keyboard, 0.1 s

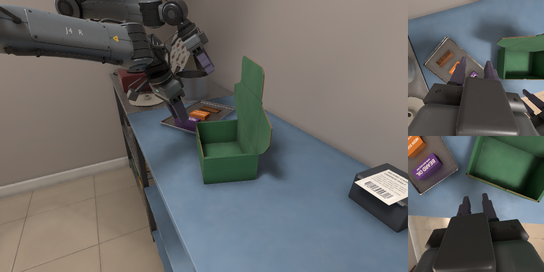R -78 288 654, 30 93 23, 60 0 -80, 30. L 17 192 855, 52 85 2, -2 3 -100, 44. Base. Camera 425, -1 48 88, 100 2 0

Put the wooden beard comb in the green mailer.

B 4 -21 2.6
